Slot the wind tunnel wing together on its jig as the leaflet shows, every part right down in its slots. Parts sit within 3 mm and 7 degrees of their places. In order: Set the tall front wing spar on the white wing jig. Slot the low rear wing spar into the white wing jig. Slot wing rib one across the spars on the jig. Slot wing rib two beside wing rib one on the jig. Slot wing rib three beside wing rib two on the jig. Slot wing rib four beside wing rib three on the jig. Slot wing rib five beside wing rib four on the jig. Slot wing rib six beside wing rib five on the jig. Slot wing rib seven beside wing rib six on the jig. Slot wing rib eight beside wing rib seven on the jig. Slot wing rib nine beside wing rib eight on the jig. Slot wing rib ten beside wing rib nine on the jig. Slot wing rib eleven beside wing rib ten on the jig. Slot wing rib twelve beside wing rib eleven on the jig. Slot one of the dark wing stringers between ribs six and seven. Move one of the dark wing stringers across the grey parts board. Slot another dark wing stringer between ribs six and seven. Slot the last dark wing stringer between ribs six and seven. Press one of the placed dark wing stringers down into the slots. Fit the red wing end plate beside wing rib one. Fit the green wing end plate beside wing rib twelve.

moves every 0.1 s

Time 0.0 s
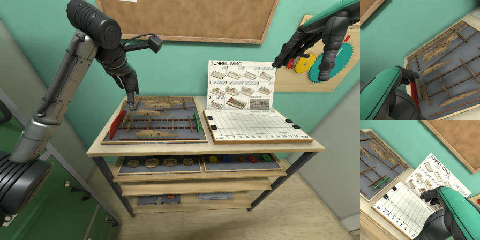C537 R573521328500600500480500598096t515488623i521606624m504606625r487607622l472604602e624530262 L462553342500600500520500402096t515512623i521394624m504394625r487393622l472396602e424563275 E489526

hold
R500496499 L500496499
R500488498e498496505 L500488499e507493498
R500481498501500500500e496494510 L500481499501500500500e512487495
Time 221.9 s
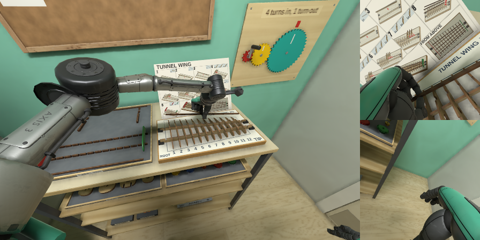C539 R621647255500600500525500597096t515488623i521606624m504606625r487607622l472604602e617540171 L522595366492600499518501402000t517464606i519447608m507456564r490458558l478458552e453529309 E515530

L499504500
L499505499
L500505499
L500505499
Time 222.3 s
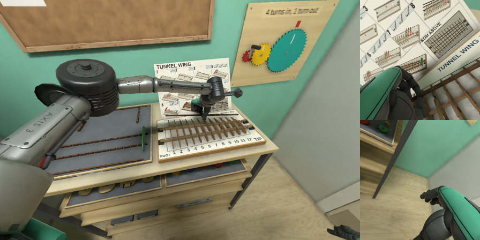C539 R621647255500600500525500597096t515488623i521606624m504606625r487607622l472604602e617540171 L522597366492600499518501402000t517464606i519447608m507456564r490458558l478458552e453530309 E515530

L500505500500499499500
L499505500
L499505499
L499505499
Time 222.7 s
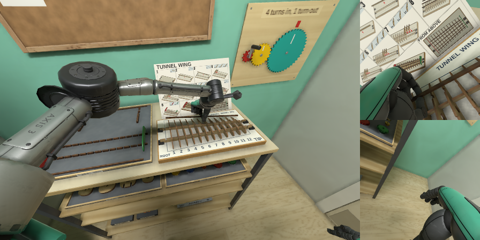C539 R621647255500600500525500597096t515488623i521606624m504606625r487607622l472604602e617540171 L522599366493600499519500402000t517464606i519447608m507456564r490458558l478458552e453531309 E515530

L500505499
L500505500
L500505499501500499500
L499505499
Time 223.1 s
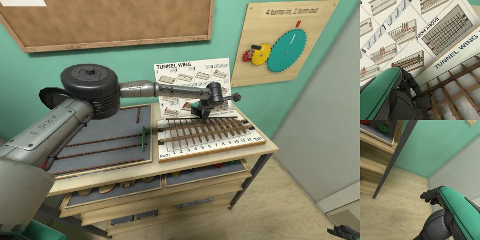C539 R621647255500600500525500597096t515488623i521606624m504606625r487607622l472604602e617540171 L522601366494600500519501402000t517464606i519447608m507456564r490458558l478458552e453532310 E515530

L499505499
L500505500
L500504500
L500503500
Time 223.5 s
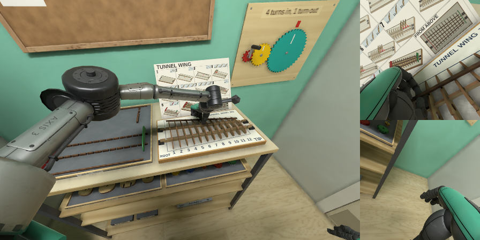C539 R621647255500600500525500597096t515488623i521606624m504606625r487607622l472604602e617540171 L522604366494600500519501402000t517464606i519447608m507456564r490458558l478458552e453533310 E515530

hold
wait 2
L500499500
L500497500
L500495501499500501500
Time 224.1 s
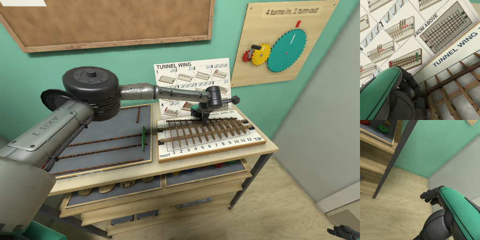C539 R621647255500600500525500597096t515488623i521606624m504606625r487607622l472604602e617540171 L522604366494600500519501402000t517464606i519447608m507456564r490458558l478458552e453534310 E515530

L500494501
hold
L500500500
L500503500
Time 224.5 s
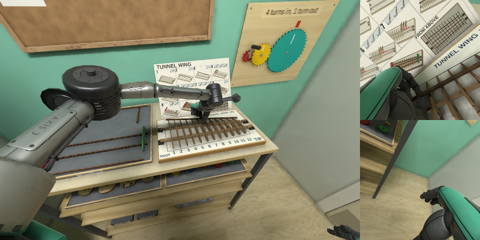C539 R621647255500600500525500597096t515488623i521606624m504606625r487607622l472604602e617540171 L522602366493600499519500402000t517464606i519447608m507456564r490458558l478458552e453533310 E515530

L500505500
L500504500
L500502500
hold
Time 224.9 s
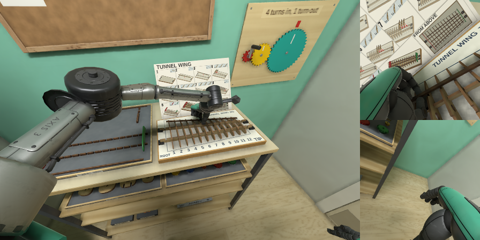C539 R621647255500600500525500597096t515488623i521606624m504606625r487607622l472604602e617540171 L522604366493600499519500402000t517464606i519447608m507456564r490458558l478458552e454534310 E515530

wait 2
L500497499
L500495499501500501500e502493499
L500494499501499502500
L500496499
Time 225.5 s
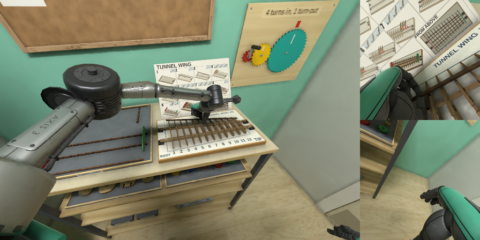C539 R621647255500600500525500597096t515488623i521606624m504606625r487607622l472604602e617540171 L522603366492600500519502402000t517464606i519447608m507456564r490458558l478458552e454532310 E515530

L500500499
L500503500
L500505500
L500504500
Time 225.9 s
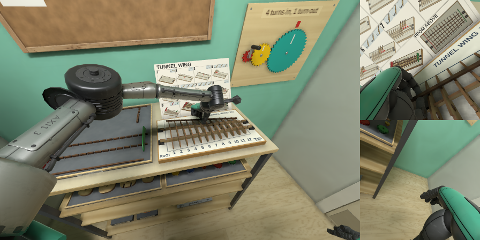C539 R621647255500600500525500597096t515488623i521606624m504606625r487607622l472604602e617540171 L522603366491600500520501402000t517464606i519447608m507456564r490458558l478458552e455533310 E515530

L500502499
hold
hold
hold
hold
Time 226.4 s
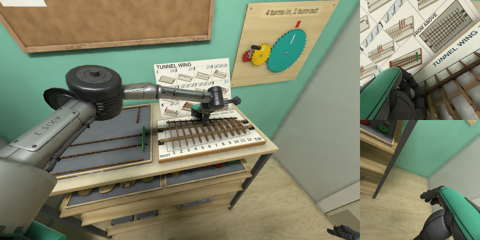C539 R621647255500600500525500597096t515488623i521606624m504606625r487607622l472604602e617540171 L522604366491600500520501402000t517463606i519447608m507456564r490458558l478458552e455533310 E515530

L500497500500501501500
L500495500
L500494500500501501500
L500496500500501501500
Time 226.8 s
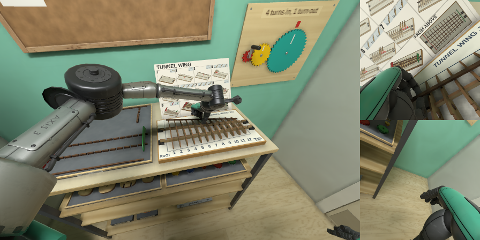C539 R621647255500600500525500597096t515488623i521606624m504606625r487607622l472604602e617540171 L522602366490599500518502402000t517463606i519447608m507456564r490458558l478458552e455532310 E515530

L500500500
L500504500
L500505500
L500504500
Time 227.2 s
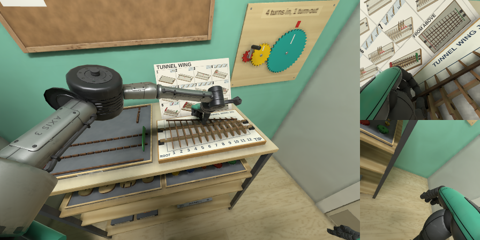C539 R621647255500600500525500597096t515488623i521606624m504606625r487607622l472604602e617540171 L522604366490599500518502402000t517463606i519447608m507456564r490458558l478458552e455533309 E515530

hold
hold
hold
L499501500500500499500
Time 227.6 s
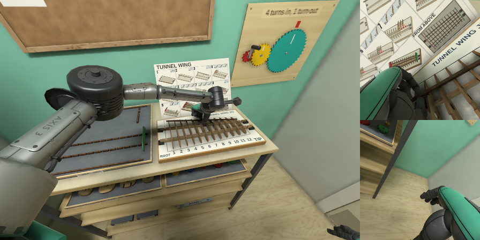C539 R621647255500600500525500597096t515488623i521606624m504606625r487607622l472604602e617540171 L522604366490599500518502402000t517463606i519447608m507456564r490458558l478458552e455533310 E515530

L499502500500500498500
L499503500500500498500
L499504500500500498500
L500500500500500500500t501498499m500499500r500499500
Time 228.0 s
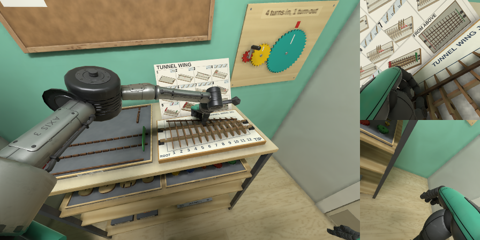C539 R621647255500600500525500597096t515488623i521606624m504606625r487607622l472604602e617540171 L522604366493600500518501402000t517463605i519447608m507456564r490458558l478458552e454534310 E515530

hold
hold
hold
hold
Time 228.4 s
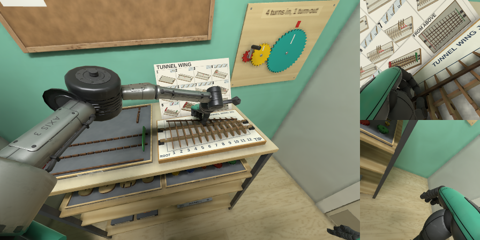C539 R621647255500600500525500597096t515488623i521606624m504606625r487607622l472604602e617540171 L522604366492600500518501402000t518464606i519447608m507455564r490458558l478458552e454533310 E515530

hold
L499493500500500499500
L499487500
L499483501501500498500
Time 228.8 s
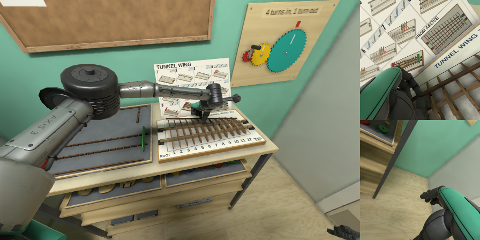C539 R621647255500600500525500597096t515488623i521606624m504606625r487607622l472604602e617540171 L522601366493600500518501402000t518464606i519447608m507455564r490458558l478458552e453532310 E515530

L500485500501501498500
L500490500
L500496500
hold
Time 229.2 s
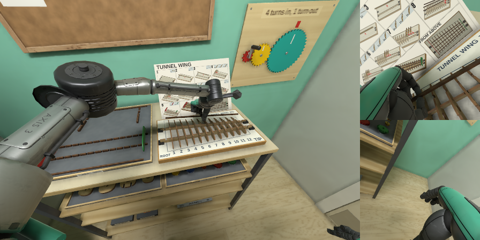C539 R621647255500600500525500597096t515488623i521606624m504606625r487607622l472604602e617540171 L522598366494600501517502401000t518464606i519447608m507455564r490458558l478458552e451531310 E515530

hold
L500501500
L500503500
L500505500
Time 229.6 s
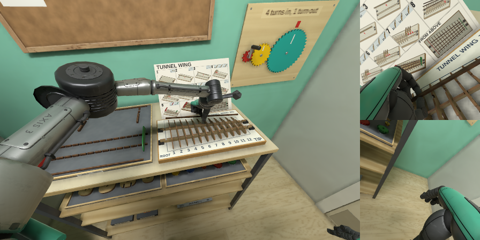C539 R621647255500600500525500597096t515488623i521606624m504606625r487607622l472604602e617540171 L522599366494600501517502401000t518464606i519447608m507455564r490458558l478458552e451531310 E515530

L500505500
L500505500500501501500
L500505500
L500505500
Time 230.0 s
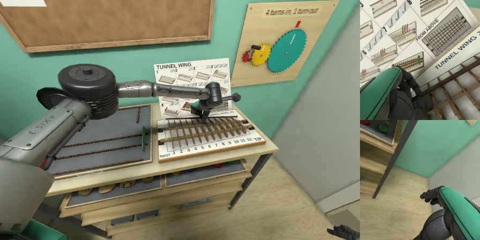C539 R621647255500600500525500597096t515488623i521606624m504606625r487607622l472604602e617540171 L522601366494600501516502401000t518464606i519447608m507455564r490458558l478458552e452532310 E515530

L500505500
L500505500499501500500
L500505499
L500505499500500500500
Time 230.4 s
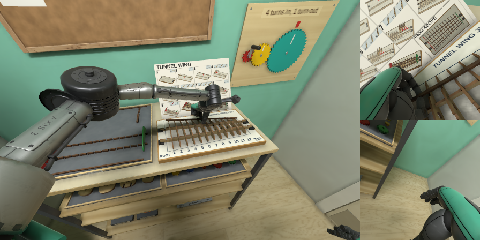C539 R621647255500600500525500597096t515488623i521606624m504606625r487607622l472604602e617540171 L522603366494600500515501401000t518464606i519447608m507455564r490458558l478458552e452533310 E515530

L500505499
L500504500
hold
hold
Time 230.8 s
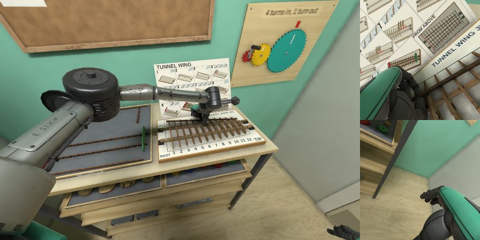C539 R621647255500600500525500597096t515488623i521606624m504606625r487607622l472604602e617540171 L522604366494600500516501401000t518464606i519447608m507455564r490458558l478458552e452534310 E515530

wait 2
L500501500500500499500
L500503500
L499504500500500498500
L500500500500500500500
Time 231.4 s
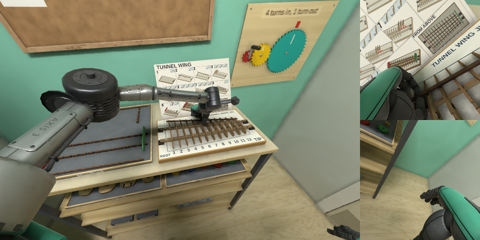C539 R621647255500600500525500597096t515488623i521606624m504606625r487607622l472604602e617540171 L522604366495600500516501401000t518464605i519447608m507455564r490458558l478458552e452535310 E515530

Lt501498500i501505497
L500500501
hold
hold
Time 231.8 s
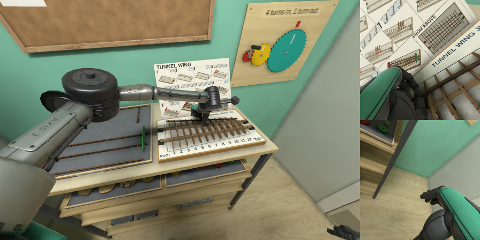C539 R621647255500600500525500597096t515488623i521606624m504606625r487607622l472604602e617540171 L522604366494600500516501401000t518464606i519448608m507455564r490458558l478458552e452534310 E515530

hold
L500499500
L500494500
L499487500
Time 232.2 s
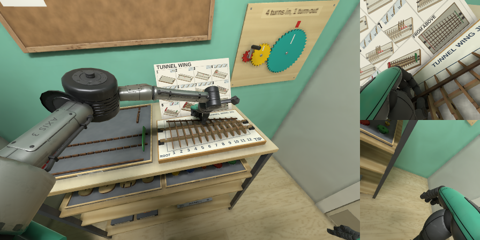C539 R621647255500600500525500597096t515488623i521606624m504606625r487607622l472604602e617540171 L522604366494600500516501401000t518464606i519448608m507455564r490458558l478458552e452534310 E515530

L499483500
L500484500501500500500
L500490500
hold
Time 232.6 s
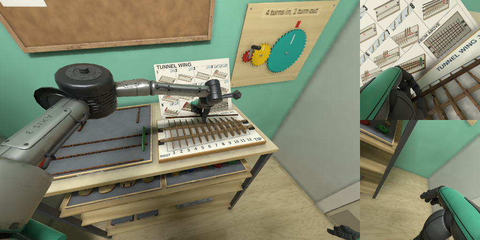C539 R621647255500600500525500597096t515488623i521606624m504606625r487607622l472604602e617540171 L522598366494600501516502401000t518464606i519448608m507455564r490458558l478458552e451532310 E515530

hold
hold
L500501499
L500503499
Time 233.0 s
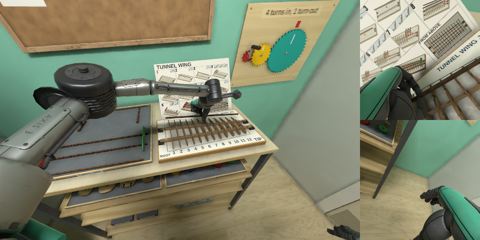C539 R621647255500600500525500597096t515488623i521606624m504606625r487607622l472604602e617540171 L522598366494600501516502401000t518464606i519448608m507455564r490458558l478458552e451532310 E515530

L500505500499500501500
L500505500
L500505500500501501500
L500505500
